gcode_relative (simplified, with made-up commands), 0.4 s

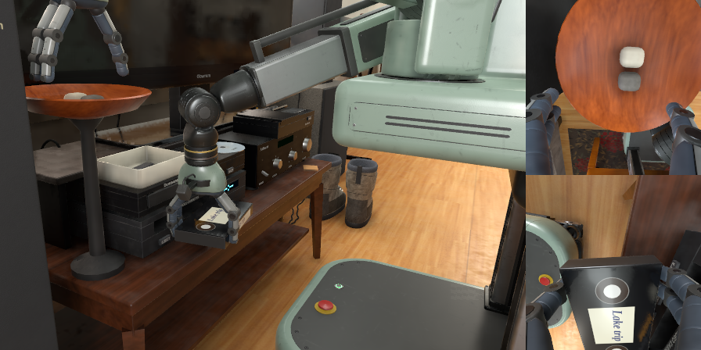R 417 214 59, 3 -10 -99, 98 21 0, 97, tips 0 -59 146, 12 55 147, -12 55 147. L 526 368 365, 0 0 -100, 0 -100 0, 126, tips 0 75 145, 12 -74 147, -12 -74 147. Camera -11 830 417, 42 -85 -30, -89 -46 4

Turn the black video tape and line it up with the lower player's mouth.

T1 G91 G1 X2.8 Y-3.7 Z0.7 A-0.3 B0.2 C1.0 S82.7
